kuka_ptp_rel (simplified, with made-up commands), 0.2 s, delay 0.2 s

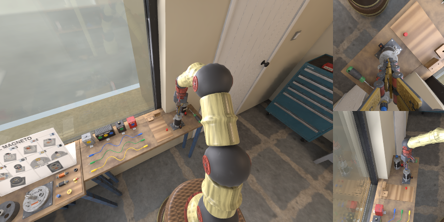R joints 7 26 23 83 0 48 20, 654 -78 186, 0 0 -100, 46 89 0, 0. Torso joints 284. Camera 44 173 952, 63 -16 -76, -24 -97 0

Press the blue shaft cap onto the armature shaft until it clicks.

PTP_REL {A1 0.00, A2 -0.66, A3 -0.07, A4 0.46, A5 -0.01, A6 0.33, A7 -0.01}
GRIP(22.0)
